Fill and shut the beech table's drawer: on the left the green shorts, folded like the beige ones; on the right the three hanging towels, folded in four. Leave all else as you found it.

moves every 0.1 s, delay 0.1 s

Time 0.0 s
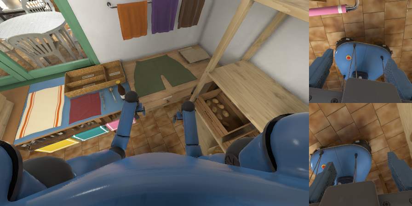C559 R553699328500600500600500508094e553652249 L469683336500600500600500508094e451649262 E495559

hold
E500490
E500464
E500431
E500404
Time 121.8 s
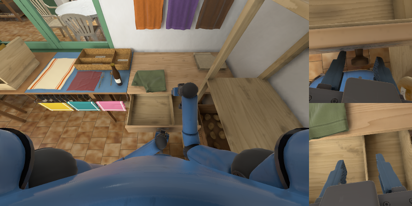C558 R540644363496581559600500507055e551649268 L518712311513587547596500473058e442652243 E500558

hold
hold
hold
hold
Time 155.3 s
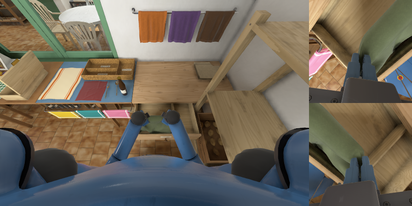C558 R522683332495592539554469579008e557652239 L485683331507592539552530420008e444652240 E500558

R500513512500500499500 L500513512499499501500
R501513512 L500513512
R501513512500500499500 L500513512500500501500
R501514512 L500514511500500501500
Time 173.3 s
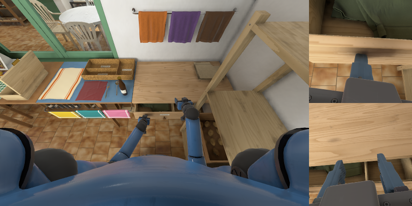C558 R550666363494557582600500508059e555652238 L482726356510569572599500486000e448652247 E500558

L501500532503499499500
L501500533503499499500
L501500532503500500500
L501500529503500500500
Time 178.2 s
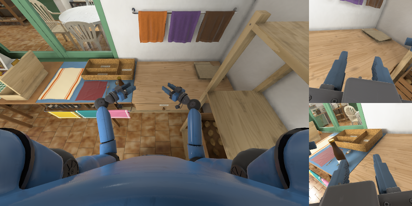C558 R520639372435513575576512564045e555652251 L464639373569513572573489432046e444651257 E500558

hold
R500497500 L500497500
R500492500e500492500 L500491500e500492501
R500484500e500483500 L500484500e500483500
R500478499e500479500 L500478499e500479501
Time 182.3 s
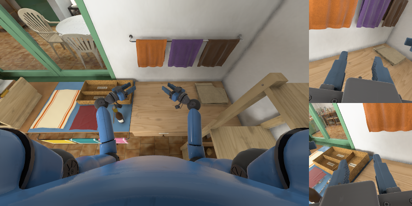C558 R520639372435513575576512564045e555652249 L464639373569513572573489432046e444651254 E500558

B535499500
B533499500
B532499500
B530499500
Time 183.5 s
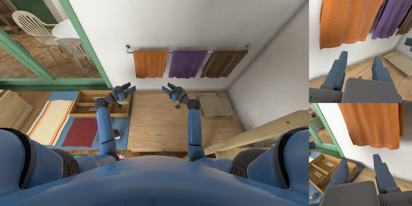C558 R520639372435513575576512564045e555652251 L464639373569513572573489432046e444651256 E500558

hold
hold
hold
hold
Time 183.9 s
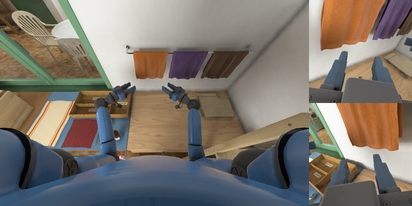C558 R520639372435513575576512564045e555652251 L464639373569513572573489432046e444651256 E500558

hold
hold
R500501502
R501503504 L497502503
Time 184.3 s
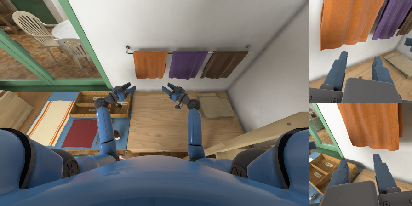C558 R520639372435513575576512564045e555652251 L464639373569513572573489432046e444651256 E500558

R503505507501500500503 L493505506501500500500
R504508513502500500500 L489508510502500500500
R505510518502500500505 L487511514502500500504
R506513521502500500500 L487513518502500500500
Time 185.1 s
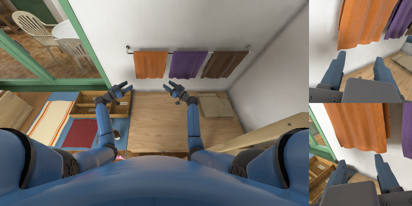C558 R524648386434508575576508565054e556650261 L455648385569508572572493432055e440649266 E500558

R505512519502500499503 L497512518503500500500
R505511519503500499500 L499511519502500500500
R505510518503500500500 L500510519502500500504
R504509517503500500500 L502510518503500500500
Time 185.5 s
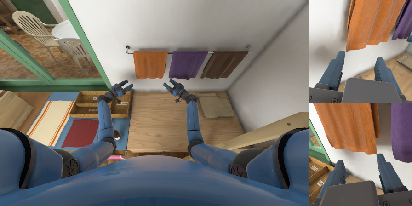C558 R526653394435506575576505565057e557648270 L454653393569506572573495431055e438647274 E500558

R503509517503501500503 L504509518503499500500
R499509516502501500500 L507508518502499500500
R494508516502500500500 L510508517502500500500
R488507517502500500500 L514507517502500500500
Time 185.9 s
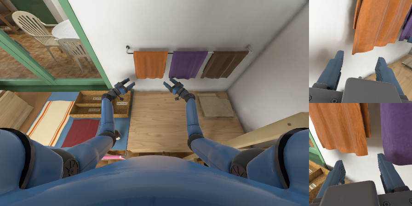C558 R527657403435502576576502565060e558646278 L457657402568502573573498432059e437644282 E500558

R482506518502500499500 L517506518502500500500
R480504518 L518503518
R483502518 L517501517
R485500516500500500500 L515500515
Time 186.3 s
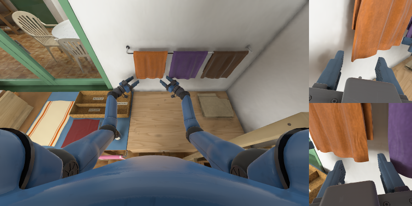C558 R519660411435500576576500565060e556641287 L464660410569500573573499431059e438640290 E500558

R488499514 L513500513
R491499511 L510499510
R494499507 L507499507
R496500503
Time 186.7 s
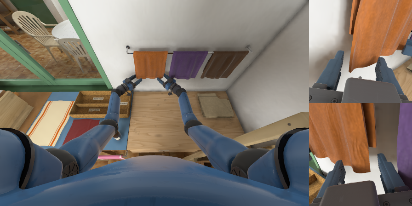C558 R514660417435500576576500565060e554637295 L470659415569500573573499431059e440636296 E500558

L501500500
hold
hold
R500500500500500500488 L501500500501500500489
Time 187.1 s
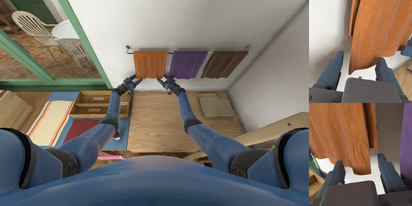C558 R514660417435500576576500565060e554636296 L470660416569500573573499431059e440635297 E500558

R499500501500500500476 L501500501501500500477
R498499502 L502499502
L502499502
hold
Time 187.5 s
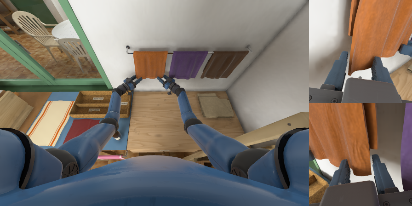C558 R513660418435500576576500565036e554636297 L471660416569500573573500431038e440635298 E500558

R500500500
R500500500500500500490 L500499500500500500490
R500499500500500500490 L500499500500500500488
R500499500500500500497
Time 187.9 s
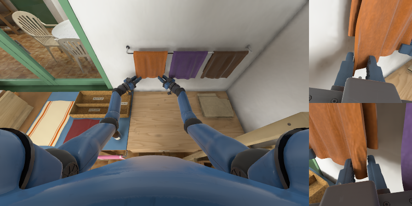C558 R513660418435500576576500565026e553635297 L471659417569500573573500431024e440635298 E500558

hold
R500500500500500500490 L500500499500500500490
L500500499500500500490
R500499499500500500497 L500500500500500500497
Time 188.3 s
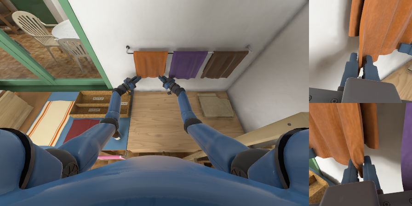C558 R513660418435500576576500565013e553635297 L471660416569500573573500431014e440635298 E500558

hold
hold
R500500500500500500494 L500499499500500500494
R500500500500500500494 L500499499500500500494
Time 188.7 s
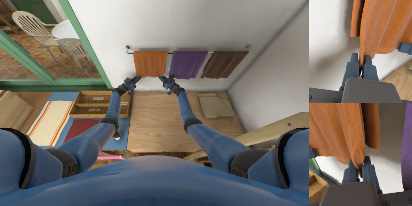C558 R513660418435500576576500565010e553635297 L471660416569500573573500431007e440635298 E500558

R500500500500500500495 L500500500
R500499500500500500495
hold
hold
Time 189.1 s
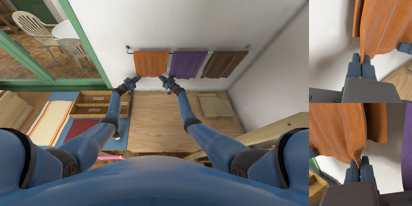C558 R513660418435501576576500565007e553635297 L471660416569500573573500431006e440635298 E500558

hold
hold
R500500494498500500500 L500499494498500500500
R500499487496499500500 L499498488495500500500
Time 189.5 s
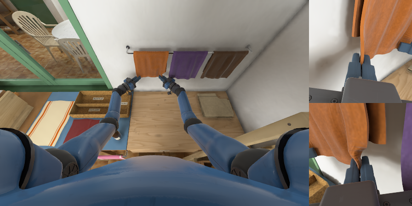C558 R513659418435501576576500565007e553635297 L471660416569500573573499431006e440635298 E500558

R500496479494499501500 L499496481493501500500
R500493473491499501500 L499494475491501500500
R500491468489498500500 L498491471489500500500
R500489466488498501500 L498489469488500500500
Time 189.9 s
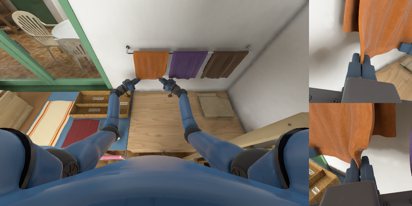C558 R513658408433509574575508566007e554642287 L470658407569509572572491431006e441641288 E500558

R500487466487498501500 L499487469487501500500
R500486468486498501500 L499485470487501499500
R500483469487498501500 L499483470488502499500
R500480470489498501500 L500480470489503499490
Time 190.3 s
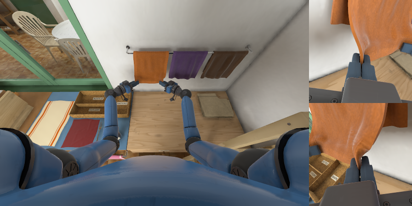C558 R513653395432521570573520565007e554647274 L469653395569521569572480434006e442646276 E500558

R499476470489497502500 L500475471489503498500
R499472471489497502500 L500472471489503498500
R500470473489497502500 L500470472489503499500
R499468475489497502500 L500469474490503499500
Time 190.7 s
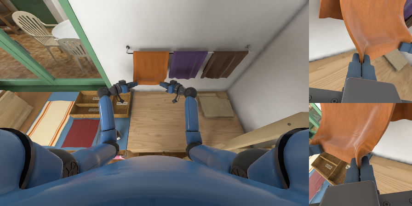C558 R513643382429531563571532563007e555649268 L469643382572531562570468436006e442648271 E500558

R499467478490497501500 L500467478490503498500
R499467481491497501500 L500466481491503498500
R499466484493497502500 L500465484493503498500
R499464485495497503500 L500464486495503497500
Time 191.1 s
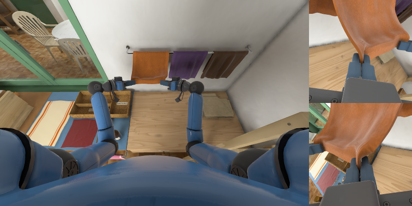C558 R513629371427539556568543560007e555648271 L469629372574539554567457439005e440647273 E500558

R500462486497497503500 L500463486497503497500
R500462487497497502500 L500462486497503498500
R500461488497497502500 L500461488497503498500
R500461490497497502500 L500461490497503498500
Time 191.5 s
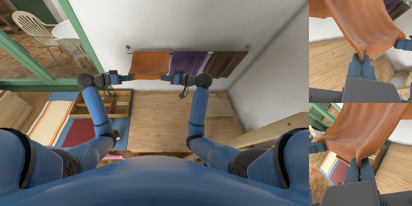C558 R513613365423540550564548559007e556645279 L468613365577540549563451440005e438644281 E500558

R500461493496497502500 L499461493497503498500
R500461495497497503500 L499461496497503498500
R500461498 L500461498499502498500
R500461500501499501500 L501461500502501498500
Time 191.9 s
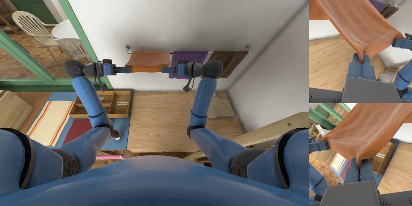C558 R513593361420539545560554560007e557639291 L468593362581540544559446440005e433638292 E500558

R500460500503499501500 L501461500503501499500
R500460500503499501500 L500460500503501499500
R500460500503499501500 L500460500503501499500
R500461501503499501500 L500461501503501499500
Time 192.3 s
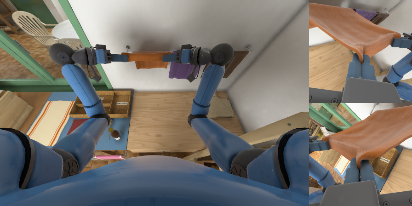C558 R513578362419537545559552562007e559630304 L468578362582537544558448437005e430629304 E500558

R500461502503499501500 L500461501503501499500
R500460501503499501500 L500460501503501500500
R500460501503499501500 L500460501503501500500
R500461500503499501500 L500461501503500499500
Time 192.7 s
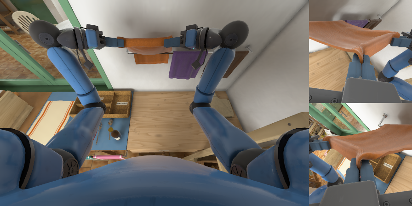C558 R513559363418534546557550565007e560618315 L468559363583535544556451434005e426617314 E500558

R500461500504499501500 L500461501504500499500
R500460500504500501500 L500460500504500499500
R500460501504500500500 L500460500505500500500
R500461501505500500500 L500461501505500500500
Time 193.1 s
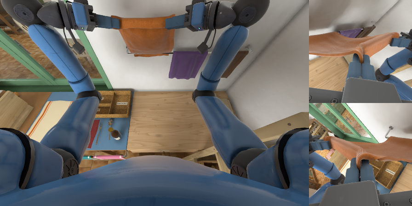C558 R513541363417531547556547568007e561604324 L468541363583531546556454431005e424603323 E500558

R500460500505500500500 L500460501505500500500
R500460500505500500500 L500460500505500500500
R500461500505500501500 L500461500504500500500
R500461500504500501500 L500462500504500499500
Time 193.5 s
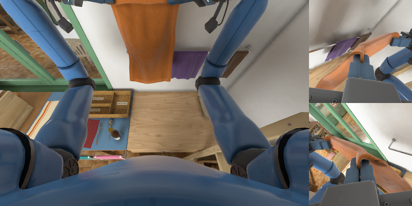C558 R513524364418528549557541571007e561589331 L468524364583528548556459428003e422588328 E500558

R500464500504500500500 L500465500504500499500
R500470500504500500500 L500469500504500500500
R500477500503500500500 L500477500503500500500
R500484500502500500500 L500484500502500500500
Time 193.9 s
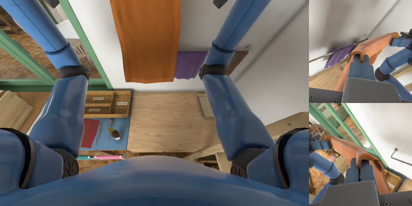C558 R513511364418526550557538573007e561575334 L468511364583526549555462426003e421575331 E500558

R500492500 L500492500
L500497500501500500500
hold
hold
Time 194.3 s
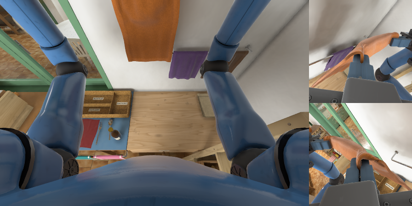C558 R513506364418525551557537574007e561571335 L469506364583525549555463425003e421571332 E500558

R500500500501500500500
hold
hold
hold
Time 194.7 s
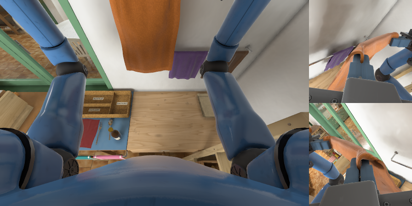C558 R513506364418525551557536574007e561572335 L469506364583525549555463425003e421571332 E500558

hold
hold
hold
hold
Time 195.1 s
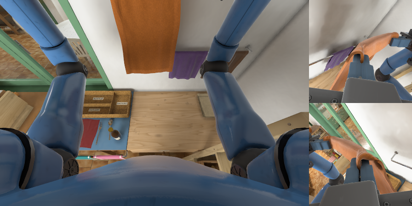C558 R513506364418525551557536574007e561572335 L469506364583525549555463425003e421571332 E500558

hold
hold
hold
hold
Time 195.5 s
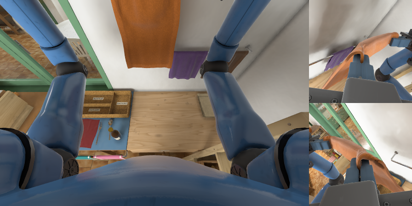C558 R513506364418525551557536574007e561572335 L469506364583525549555463425003e421571332 E500558

hold
hold
hold
hold
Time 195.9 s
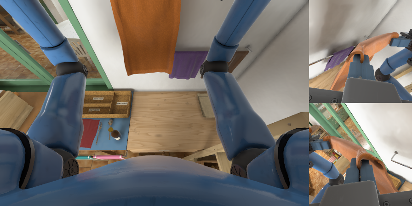C558 R513506364418525551557536574007e561572335 L469506364583525549555463425003e421571332 E500558

hold
hold
hold
hold
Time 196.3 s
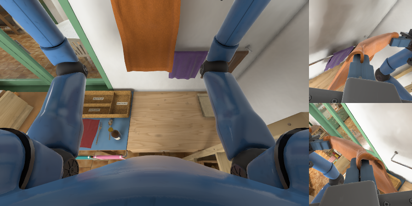C558 R513506364418525551557536574007e561572335 L469506364583525549555463425003e421571332 E500558

hold
hold
hold
hold
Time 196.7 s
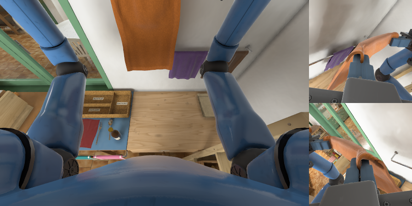C558 R513506364418525551557536574007e561572335 L469506364583525549555463425003e421571332 E500558

hold
hold
hold
hold
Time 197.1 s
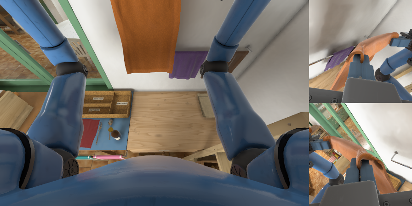C558 R513506364418525551557536574007e561572335 L469506364583525549555463425003e421571332 E500558

hold
hold
hold
hold
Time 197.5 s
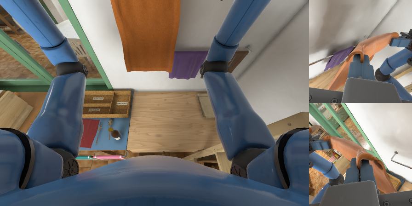C558 R513506364418525551557536574007e561572335 L469506364583525549555463425003e421571332 E500558

hold
hold
hold
hold
